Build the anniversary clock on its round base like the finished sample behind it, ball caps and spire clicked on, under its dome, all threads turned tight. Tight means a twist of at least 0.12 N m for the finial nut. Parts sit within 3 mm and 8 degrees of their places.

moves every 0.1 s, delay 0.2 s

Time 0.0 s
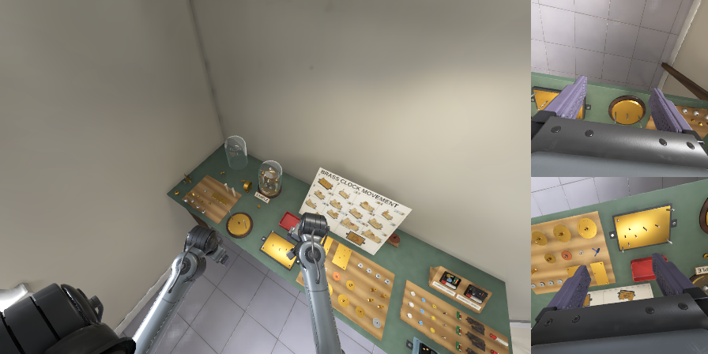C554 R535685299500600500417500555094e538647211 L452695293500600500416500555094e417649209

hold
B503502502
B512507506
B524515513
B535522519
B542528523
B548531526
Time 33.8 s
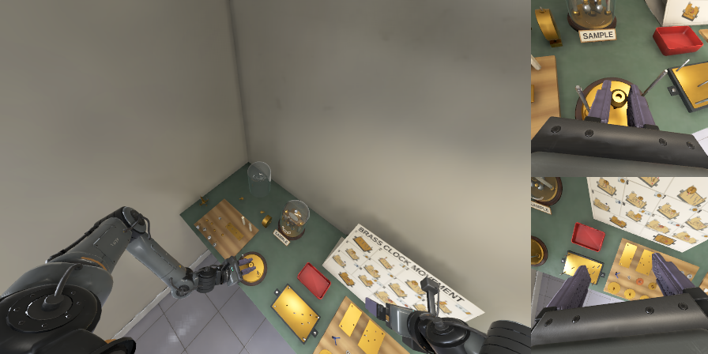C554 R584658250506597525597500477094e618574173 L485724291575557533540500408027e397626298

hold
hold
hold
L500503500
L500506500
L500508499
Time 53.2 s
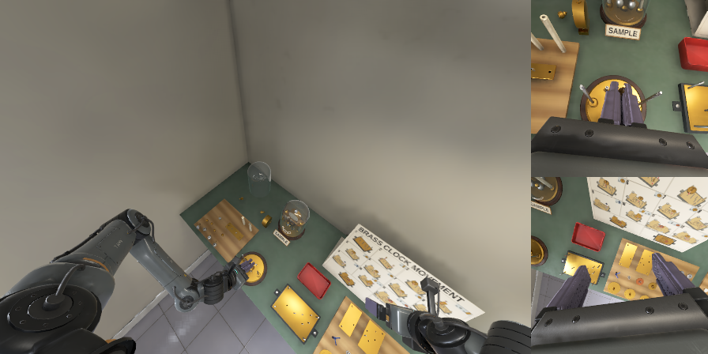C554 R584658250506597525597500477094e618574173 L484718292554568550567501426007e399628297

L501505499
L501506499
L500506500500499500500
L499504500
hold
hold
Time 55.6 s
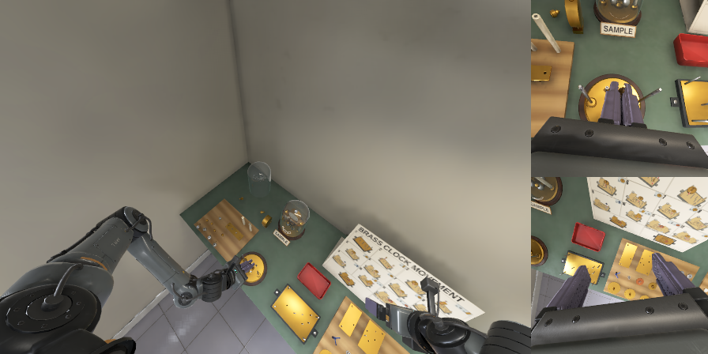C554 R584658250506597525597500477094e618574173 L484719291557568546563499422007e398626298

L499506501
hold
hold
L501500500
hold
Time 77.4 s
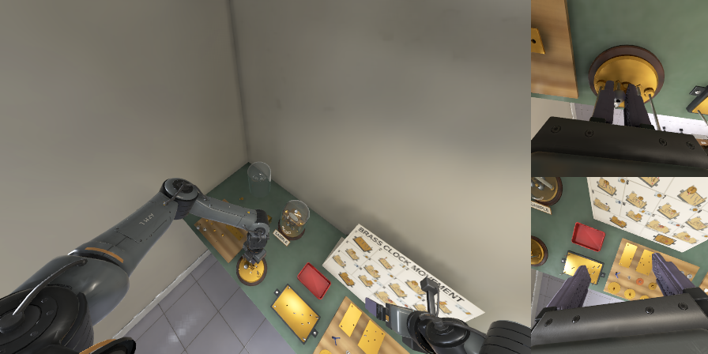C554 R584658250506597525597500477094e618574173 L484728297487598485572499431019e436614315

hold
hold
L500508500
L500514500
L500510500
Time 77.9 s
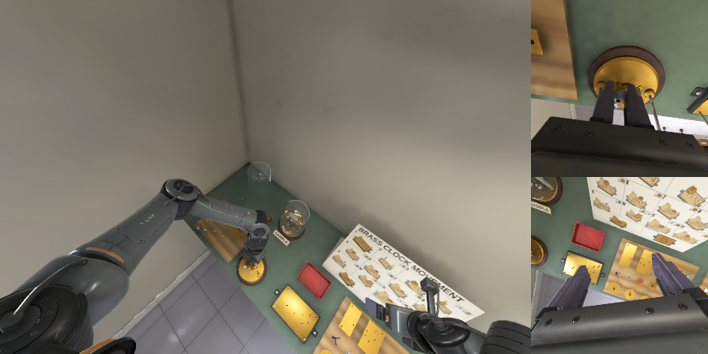C554 R584658250506597525597500477094e618574173 L484729297487598485572499431019e436615315

L500503500
hold
hold
hold
L500500500501500500510
L500500500501500500506
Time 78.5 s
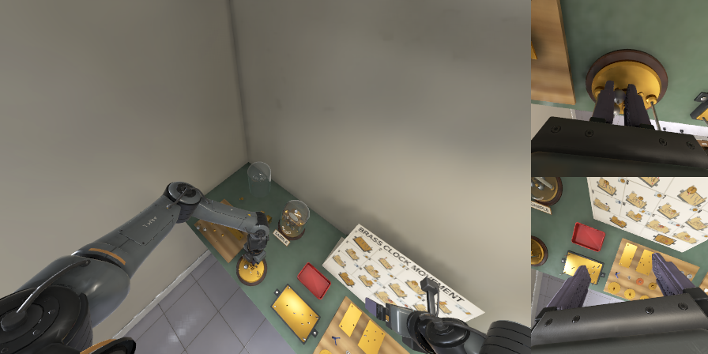C554 R584658250506597525597500477094e618574173 L484733297487598485572499431019e437617314

hold
hold
hold
hold
hold
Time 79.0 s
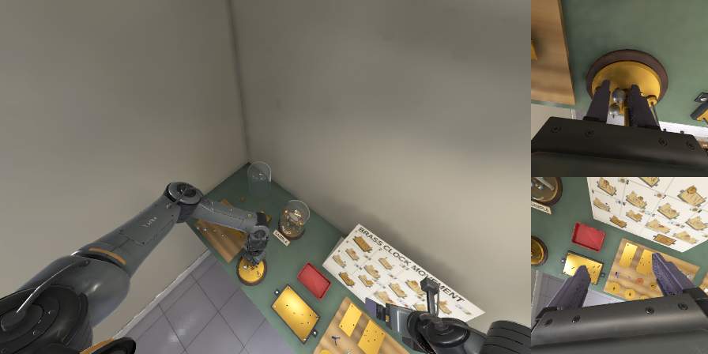C554 R584658250506597525597500477094e618574173 L484733297487598486572500431027e437617314

hold
L502488502500500500509
L503474504
L500460508501501499500
L494452510501501498500
L480452516503501496500
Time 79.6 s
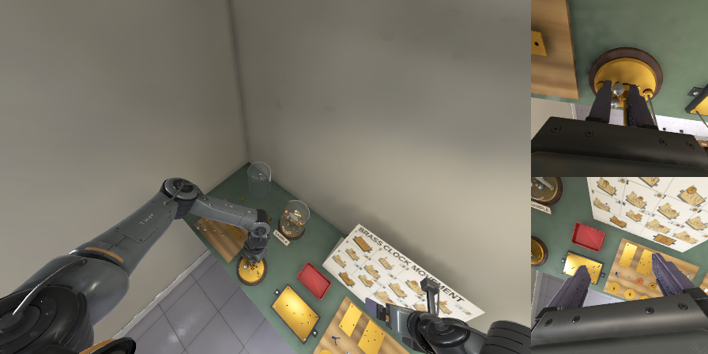C554 R584658250506597525597500477094e618574173 L484725298487598486572500431027e436614315

L466460521504502495500
L453474524505502494500
L447487526505502494500e434474492
L443498525505502494500e438477485
L444505525506502494500
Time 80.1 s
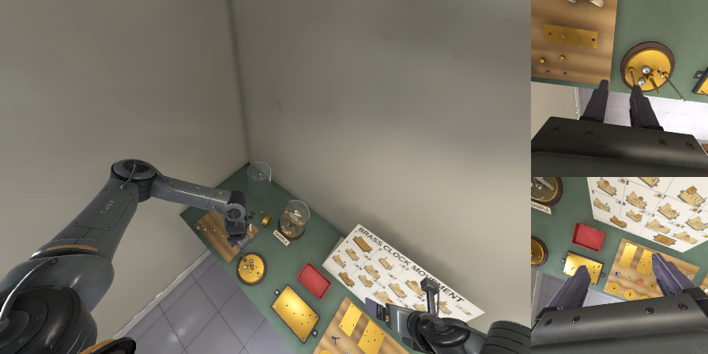C554 R584658250506597526597500477094e618574173 L471705307495600493570498429034e412599320

L444511523506502494500
L445515523505502494500
L446518523505502494500
L446520523506502494500
L447523522506502495500
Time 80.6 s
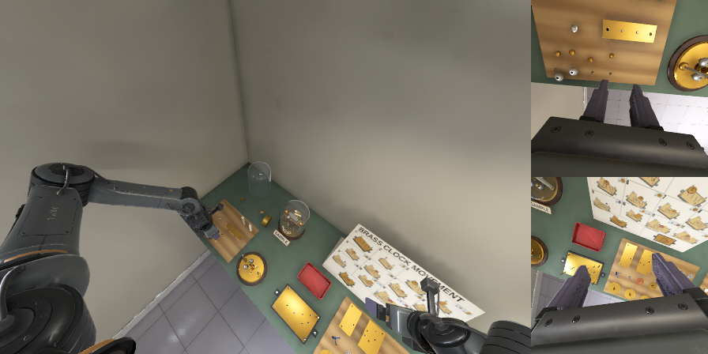C554 R584658250506597525597500477094e618574173 L438709322507600504567498426034e381589309

L449526522506502495500
L453529522506502494500
L458531519506502494500
L475528514505502496500
L491522508503501498500
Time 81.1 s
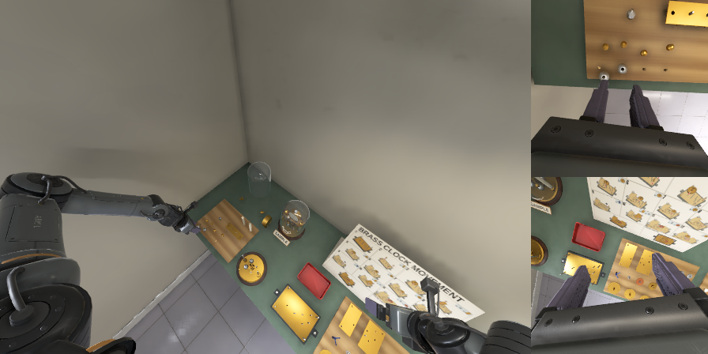C554 R584658250506597525597500477094e618574173 L410724335518597514564499423034e372588301

L500513503
hold
L500500500
hold
hold
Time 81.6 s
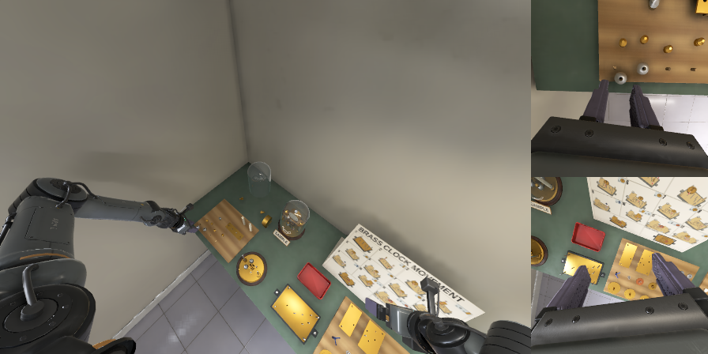C554 R584658250506597525597500477094e618574173 L406731337521596517563500422034e375594302

hold
L502510502500500499500e509507505
L504519503
L506519502
L503514501
L501507501501500500500
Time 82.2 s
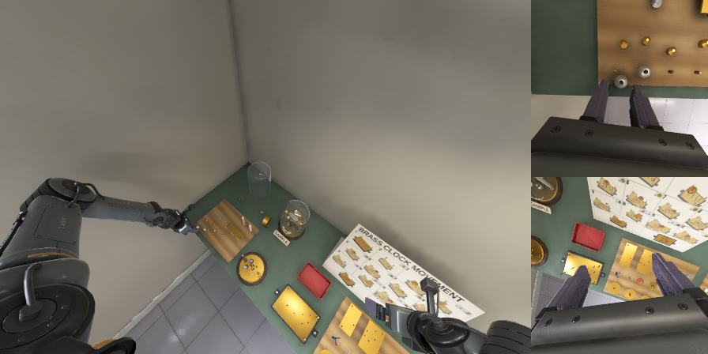C554 R584658250506597525597500477094e618574173 L407736338522596517563499422034e378597303

hold
hold
L500500500500500500466
hold
L500500500
hold
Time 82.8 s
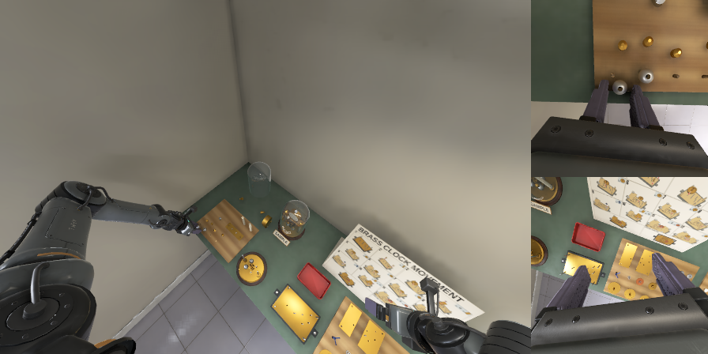C554 R584658250506597525597500477094e618574173 L408739339522596518563500422034e380601304

hold
hold
hold
hold
L500489500
L503478498500499500500
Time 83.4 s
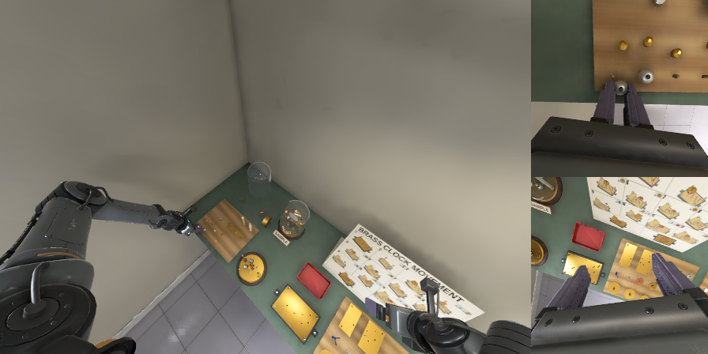C554 R584658250506597525597500477094e618574173 L408739339522596518563500422018e381601304

L514471490500495500500
L529471479499491500500
L540473471499489501500
L545475467499489501500
L548478464500490500500
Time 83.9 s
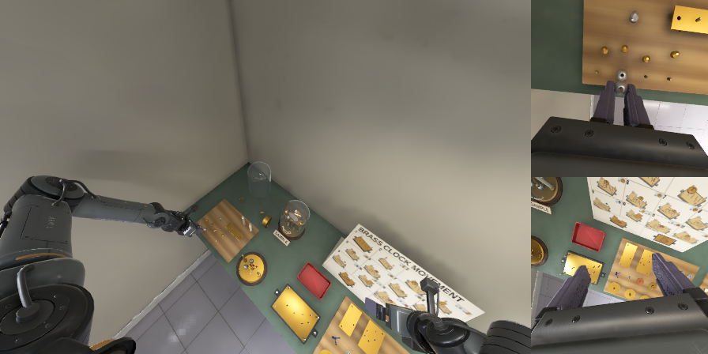C554 R584658250506597525597500477094e618574173 L414728334520596519568500427018e374592302

L548480464500490500500
L550482463500490500500e514509510
L550483464500490500500e521513514
L550485464500490500500
L550486463500490500500
